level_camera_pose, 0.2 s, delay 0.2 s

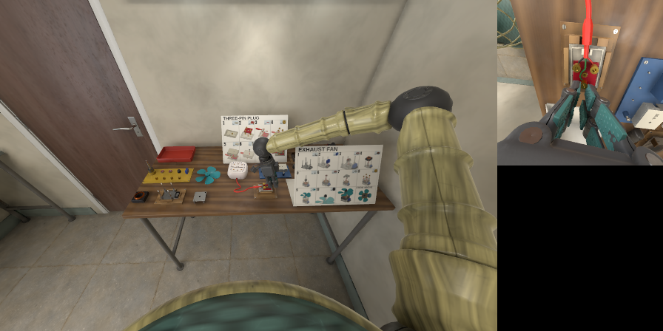R 127 638 590, 29 96 -5, 17 0 99, 11. Camera 709, 0 66 75, 100 0 0
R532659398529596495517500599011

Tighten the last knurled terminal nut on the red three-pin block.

R530659395514596475588500548000
